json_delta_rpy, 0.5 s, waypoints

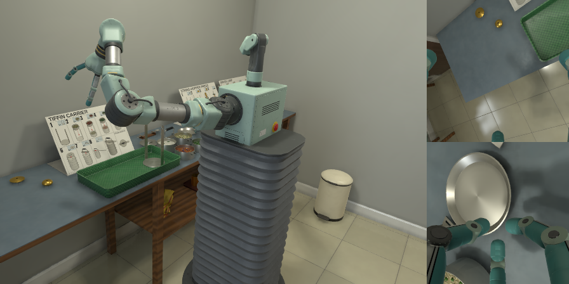R 662 -438 811, 54 5 -84, -84 -7 -54, 22, tips 0 -19 147, 16 9 147, -16 9 147. L 423 499 1261, 47 14 -87, 3 -99 -14, 142, tips 0 82 147, 71 -41 147, -71 -41 147. Base. Camera -631 1173 1564, 54 -75 -38, -79 -60 7

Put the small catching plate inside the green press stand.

{"right": {"position": {"x": 9.8, "y": 0.4, "z": -31.6}, "rotation": {"roll": 0.0, "pitch": -0.5, "yaw": -0.3}, "grip": 0.16, "thumb": {"thumb_x": 0.0, "thumb_y": 0.5, "thumb_z": 0.1}, "index": {"index_x": 0.5, "index_y": -0.2, "index_z": 0.3}, "middle": {"middle_x": -0.3, "middle_y": 0.2, "middle_z": 0.1}}, "left": {"position": {"x": 0.3, "y": 0.0, "z": -0.1}}}
